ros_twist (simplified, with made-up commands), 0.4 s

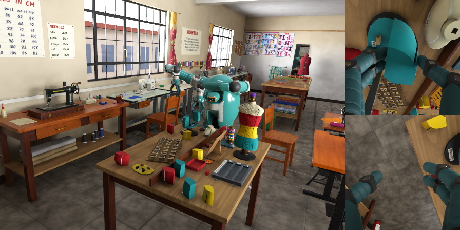R 292 -331 1074, 1 -1 -100, 37 93 0, 62, tips 0 -40 145, 12 39 146, -12 39 146. L 379 -48 965, 20 3 -98, -12 99 0, 43, tips 0 30 145, 12 -28 147, -12 -32 147. Base. Camera 2203 740 1492, -84 -47 -27, -51 86 5

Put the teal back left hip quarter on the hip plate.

right_twist: {linear: {x: 0.000, y: 0.000, z: 0.000}, angular: {x: 0.00, y: 0.00, z: 0.00}}
right_gripper: {position: 0.062}
right_thumb: {thumb_x: 0.000, thumb_y: 0.000, thumb_z: 0.000}
right_index: {index_x: 0.000, index_y: 0.000, index_z: 0.000}
right_middle: {middle_x: 0.000, middle_y: 0.000, middle_z: 0.000}
left_twist: {linear: {x: 0.012, y: -0.015, z: -0.013}, angular: {x: 0.00, y: -0.02, z: 0.00}}
left_gripper: {position: 0.028}
left_thumb: {thumb_x: 0.000, thumb_y: 0.000, thumb_z: 0.000}
left_index: {index_x: 0.000, index_y: 0.000, index_z: 0.000}
left_middle: {middle_x: 0.000, middle_y: 0.000, middle_z: 0.000}
cmd_vel: {linear: {x: 0.000, y: 0.000}, angular: {z: 0.000}}
